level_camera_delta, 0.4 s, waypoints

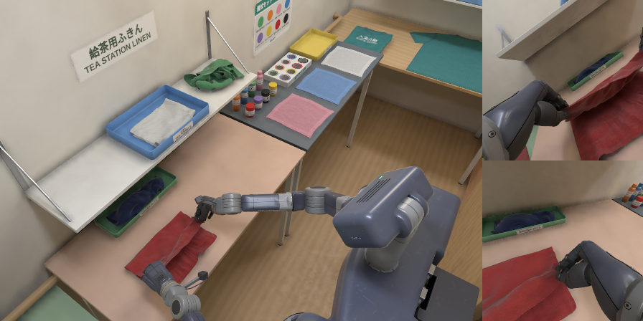R -162 1192 841, -47 87 -18, -21 9 97, 0, tips 14 38 125, 22 51 126, 4 52 126, -13 47 122, -28 49 109. L -285 1181 608, -33 84 43, 61 54 -58, 0, tips 15 -40 125, 22 -52 126, 2 -48 126, -12 -47 121, -28 -49 109. Base. Camera 1279, 0 72 69, 100 0 0

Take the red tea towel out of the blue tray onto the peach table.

R511517490501499493500t505532485i497481492m501491496l500501500 L514522489498500497500t504468485i497519492m503508496r500499500l500500500 B500500500
